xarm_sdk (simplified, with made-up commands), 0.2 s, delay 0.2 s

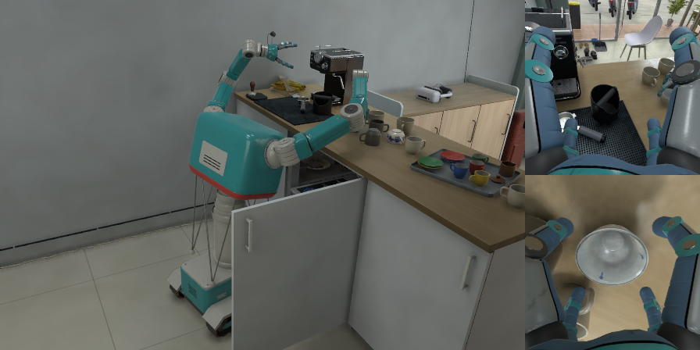R 604 -209 909, 8 1 -100, 25 97 3, 99, tips 0 -56 123, 57 0 123, 0 57 123, -57 0 123. L 492 161 1171, 87 -48 -14, -22 -62 75, 126, tips 0 73 123, 73 0 123, 0 -73 123, -73 0 123. Base. Camera -1121 -1538 1618, 59 69 -43, 77 -64 3
right.set_servo_cartesian([604.2, -208.6, 908.8, 178.1, 4.1, 165.4])
right.set_gripper_position(668)
right.move_thumb(0.0, -55.8, 123.3)
right.move_index(56.7, 0.0, 123.3)
right.move_middle(0.0, 56.8, 123.3)
right.move_ring(-56.8, 0.0, 123.3)
left.set_servo_cartesian([492.0, 160.7, 1171.0, 100.5, -39.9, 54.4])
left.set_gripper_position(850)
left.move_thumb(0.0, 72.7, 123.1)
left.move_index(72.8, 0.0, 123.1)
left.move_middle(0.0, -72.8, 123.1)
left.move_ring(-72.8, 0.0, 123.1)
base.move(0.0, 0.0, 0.0)

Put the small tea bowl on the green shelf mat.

right.set_servo_cartesian([604.4, -208.5, 884.1, 179.9, 0.1, 165.6])
right.set_gripper_position(630)
right.move_thumb(0.0, -53.2, 123.1)
right.move_index(53.7, 0.0, 122.7)
right.move_middle(0.0, 53.8, 122.6)
right.move_ring(-53.8, 0.0, 122.6)
left.set_servo_cartesian([491.8, 160.7, 1171.0, 100.5, -39.9, 54.4])
